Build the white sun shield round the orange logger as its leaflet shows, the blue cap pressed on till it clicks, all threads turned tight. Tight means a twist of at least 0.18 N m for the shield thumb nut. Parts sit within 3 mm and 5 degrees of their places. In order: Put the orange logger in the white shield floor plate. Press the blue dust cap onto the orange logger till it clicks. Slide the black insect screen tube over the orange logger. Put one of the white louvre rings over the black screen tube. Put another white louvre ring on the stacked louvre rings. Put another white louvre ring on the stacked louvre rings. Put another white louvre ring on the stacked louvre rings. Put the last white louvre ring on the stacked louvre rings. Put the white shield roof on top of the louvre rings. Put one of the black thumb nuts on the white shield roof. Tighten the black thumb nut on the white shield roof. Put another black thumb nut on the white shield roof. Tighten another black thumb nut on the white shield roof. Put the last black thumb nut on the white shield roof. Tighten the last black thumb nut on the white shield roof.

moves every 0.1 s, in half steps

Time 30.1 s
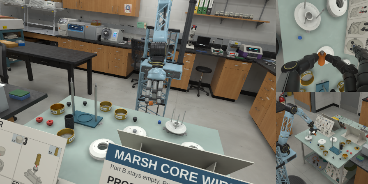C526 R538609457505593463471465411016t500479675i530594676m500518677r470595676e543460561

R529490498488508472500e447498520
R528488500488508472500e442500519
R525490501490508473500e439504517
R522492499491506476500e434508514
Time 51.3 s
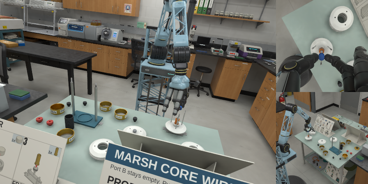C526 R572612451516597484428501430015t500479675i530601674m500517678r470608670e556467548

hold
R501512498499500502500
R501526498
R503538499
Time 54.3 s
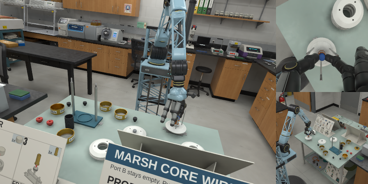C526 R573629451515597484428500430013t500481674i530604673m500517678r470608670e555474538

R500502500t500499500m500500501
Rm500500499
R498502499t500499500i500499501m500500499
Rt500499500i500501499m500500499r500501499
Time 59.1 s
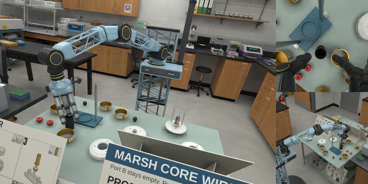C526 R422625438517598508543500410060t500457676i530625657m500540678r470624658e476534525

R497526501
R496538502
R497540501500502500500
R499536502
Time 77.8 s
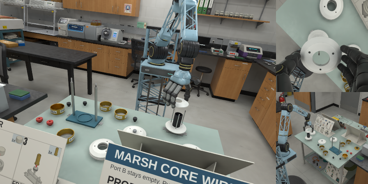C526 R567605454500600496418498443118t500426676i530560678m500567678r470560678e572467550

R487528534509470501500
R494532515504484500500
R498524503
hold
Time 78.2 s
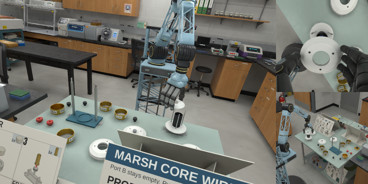C526 R565611459500600500428500431118t500426676i530560678m500567678r470560678e570468548

hold
hold
hold
R509500489
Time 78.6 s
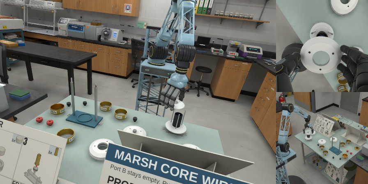C526 R565611459500600500427500431118t500426676i530560678m500567678r470560678e570468548

R518502481
R526504471500498500500
R527504470
R526506471
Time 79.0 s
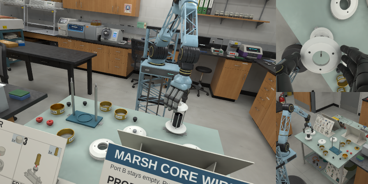C526 R569612454500600500428500431118t500426676i530560678m500567678r470560678e572471545

R524514475
R516520481
R507526492
R501522498
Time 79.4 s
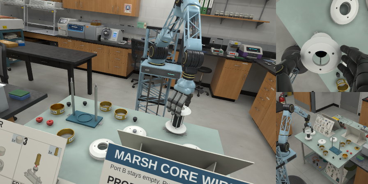C526 R573616450499600500428500431118t500426676i530560678m500567678r470560678e574474541

R500516500
R500510500
hold
hold
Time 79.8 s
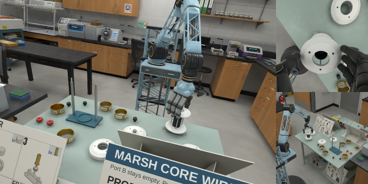C526 R573618450500600500428500431118t500426676i530560678m500567678r470560678e574475539

hold
R500514500
R500532500
R499548502
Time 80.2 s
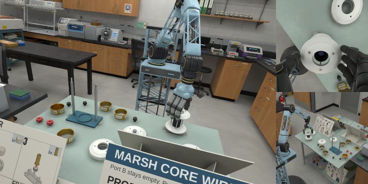C526 R573622450500600500428500431118t500426676i530560678m500567678r470560678e575476538

R498554499
R497560501
R498562499
R500554500
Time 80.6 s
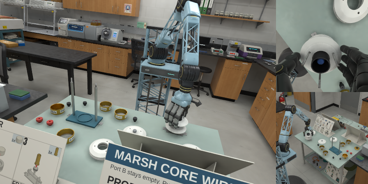C526 R573635450500600500428500431118t500426676i530559678m500567678r470560678e575482532

R500544500
R500536500
R500528500
hold
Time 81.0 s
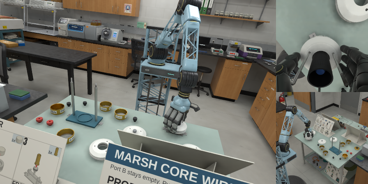C526 R573642450500600500428500431118t500426676i530559678m500567678r470560678e576486527

R499504502
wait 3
Rt500509501i500496500m500495500r500496500
Rt500499500i500499500m500500501r500499500
Ri500501500m500501500r500501500
Ri500501500m500501500
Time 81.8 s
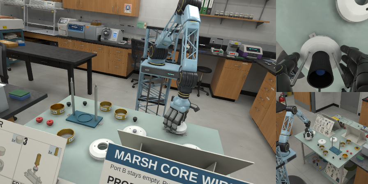C526 R573642450500600500428500431123t500423676i530561678m500569678r470561678e576486527

Rt500500501i500501500m500501500r500501500
Rt500499500i500502500m500501500r500502500
Rt500496500i500505500m500505500r500506500
Rt500495500i500512500m500508500r500512500
Rt500494500i500515500m500511500r500514500
Rt500498500r500511500
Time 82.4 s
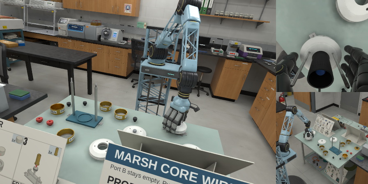C526 R573642450500600500428500431138t500418676i530574679m500579679r470574678e576486527

R500492500t500501500m500503499
R500472500500502500500m500499499
R500450496498506499500i500502500m500499500
R504438486496518500500t500497500i500504500m500502500r500504500
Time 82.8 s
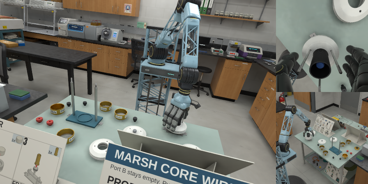C526 R573635449500600499426499433137t500420676i530578679m500579678r470578678e575483530

R507440472494528499500m500502500
R515460451489534498500
R515482435488536497500
R518502425489536496500
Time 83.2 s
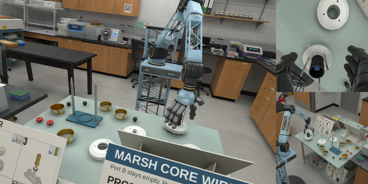C526 R576628439500600492412497453141t500417676i530581678m500581678r470582678e579482532

R519514421493536496500
R520520419496538495500
R521522420499538497500
R521522420504536498500
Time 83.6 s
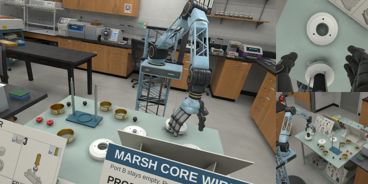C526 R580632422500600491402498478141t500417676i530581679m500581678r470582678e584493524

R518522422510536499500
R517522424513534498500
R514518432512530500500
R512514444507526500500
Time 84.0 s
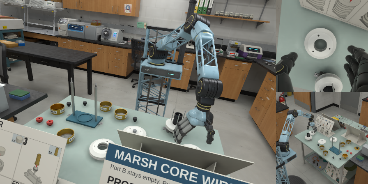C526 R584636408499600500400499501141t500417676i530581679m500581678r470582678e589510512

R509510461503518499500
R505506480
R501500494498502499500
hold
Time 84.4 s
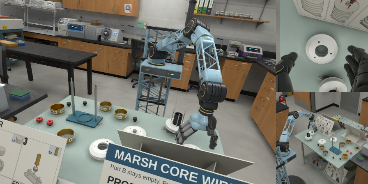C526 R585637404500600501400500507141t500417676i530581679m500581678r470582678e589517508

hold
R498518499
R498536499
R498550499
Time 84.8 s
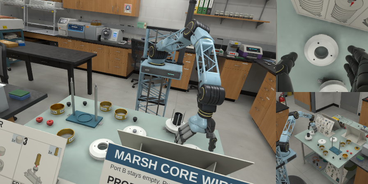C526 R584641404500600500400500507141t500417676i530581679m500581678r470582678e589519507

R500546500
R499540502
R500530500
R500516500
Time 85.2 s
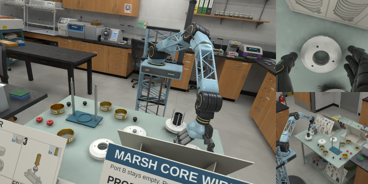C526 R584649404500600500400500507141t500417676i530581679m500581678r470582678e589523505

hold
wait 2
Rt500506500i500498500m500496500r500497500
Rt500509500i500494500m500493500r500494500
Rt500512500i500491500m500490500r500491500
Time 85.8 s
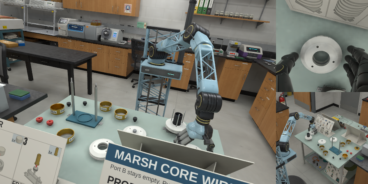C526 R584649404500600500400500507132t500422676i530578679m500577678r470578678e589523505

Rt500509500i500490500m500490500r500490500
Rt500506500i500490500m500489500r500489500
Rt500492500i500489500m500489500r500489500
Ri500489500m500501500r500490500
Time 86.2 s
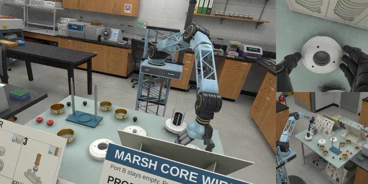C526 R584649404500600500400500507117t500427676i530566679m500567678r470565678e589523505

Rt500502501i500501500m500500501r500501500
Rt500515501i500498500m500494500r500497500
Rt500522501i500496500m500488500r500495500
Rt500517501
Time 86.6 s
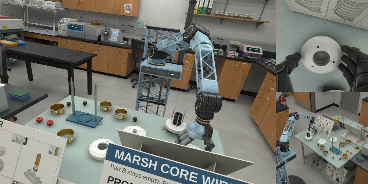C526 R584649404500600500400500507115t500429676i530561679m500567678r470561678e589523505

Rt500516500i500494500m500484500r500493500
Ri500494500r500492500
Rm500484501r500493500
Rt500516501
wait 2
R500476500
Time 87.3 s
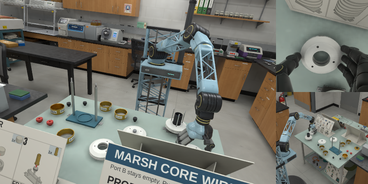C526 R584649404500600500400500507114t500429676i530560678m500566678r470560678e589523505

R500450500e508476514
R500424500e507462520
R500412500
R497400501499504502500
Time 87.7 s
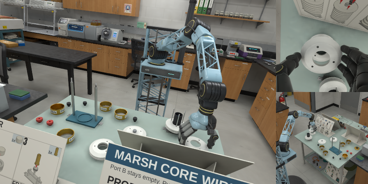C526 R584634404500600500400500507114t500429676i530560678m500566678r470560678e590517508

R499392506496510500500
R500396523489516498500e516422556
R499406541483520497500e523404576
R496430567481522496500e518394592
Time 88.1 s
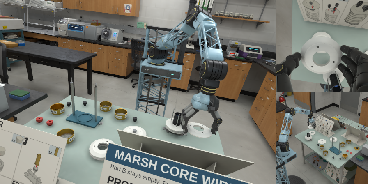C526 R584614409501600490402503519114t500429676i530560678m500566678r470560678e592501519

R494452589481522496500e510394598
R488472604490522497500e507410595
R492478609498522496500
R490482608505522499500
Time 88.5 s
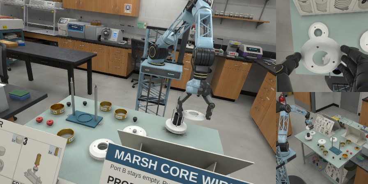C526 R582608430502599483406508534114t500429676i530560678m500566678r470560678e593482538

R490484608512522500500
R490486608519522499500
R490488603523522500500
R490500589522520501500
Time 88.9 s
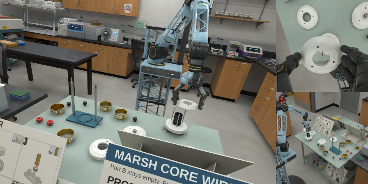C526 R580605452501600494413504549114t500429676i530560678m500566678r470560678e593473550

R493514575517516503500
R495528548511512502500
R499534522
R499526506
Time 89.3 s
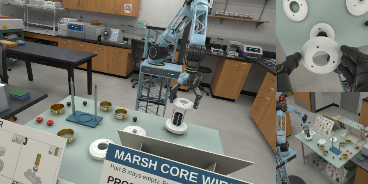C526 R579611460500600500417500555114t500429676i530560678m500566678r470560678e594472553

hold
hold
hold
hold
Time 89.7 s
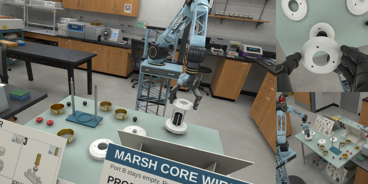C526 R579611460500600500416500555114t500429676i530560678m500566678r470560678e595473552

R493502489
R484502479
R479502469
R478504466
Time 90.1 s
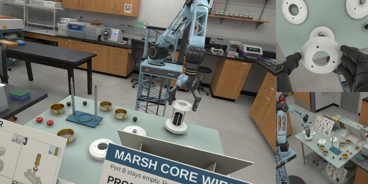C526 R576612456500600500416500555114t500429676i530560678m500566678r470560678e594474549

R477508468
R480514470498500499500
R485520482
R493524491
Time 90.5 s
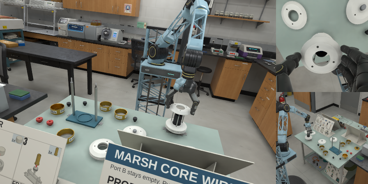C526 R573615451500600500416500555114t500429676i530560678m500566678r470560678e593478543

R498522499
R500518500
hold
hold
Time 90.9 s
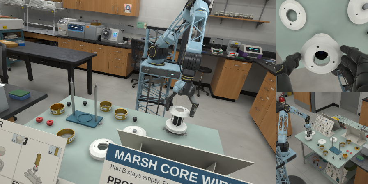C526 R573618451500600500416500555114t500429676i530560678m500566678r470560678e593479541

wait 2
R500500500
R500510500
R500526500
R500546500
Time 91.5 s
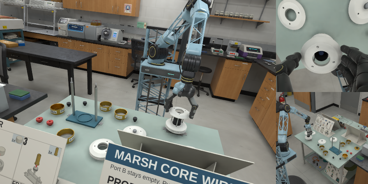C526 R573622451500600500416500555114t500429676i530560678m500566678r470560678e593480540

R500558500
R499562502
R497558501
R497548501
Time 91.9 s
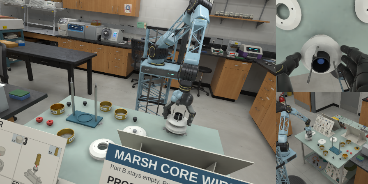C526 R573634451500600500416500555114t500429676i530560678m500566678r470560678e594486534

R500536500
R500524500
hold
R499502502
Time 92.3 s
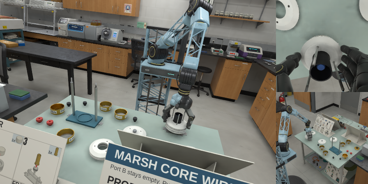C526 R573638451500600500416500555114t500429676i530560678m500566678r470560678e594488531

R499500502
hold
Rt500513501i500497500m500489501r500496500
Rt500504500i500499500m500496500r500499500
R500500500500502500500t500499500i500501500m500501500r500501500
hold
Rt500499500i500501500m500501500r500501500
Ri500501500m500501500r500501500
Rt500497500i500504500m500503500r500504500
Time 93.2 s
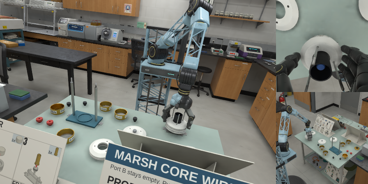C526 R573638451500600500417500556119t500426675i530561678m500568677r470561678e594488531

Rt500495500i500509500m500506500r500509500
Rt500494500i500512500m500508500r500512500
Rt500494500i500513500m500509500r500513500
Rt500497501r500508500
